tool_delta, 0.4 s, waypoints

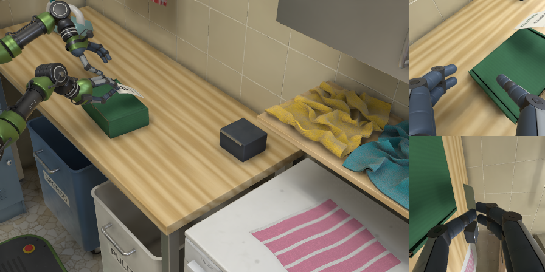R -275 934 1485, 79 21 57, 17 -98 12, 0, tips 0 -8 144, 12 5 146, -12 5 147. L -345 955 1676, 72 70 0, -16 17 -97, 65, tips 0 42 145, 12 -41 146, -12 -41 146. Base. Camera 1102, 2 60 80, 100 -3 0

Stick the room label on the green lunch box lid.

R574485481505500501500t500508496i500493496m500492496 L500500500500500500499i500500500 B500501500
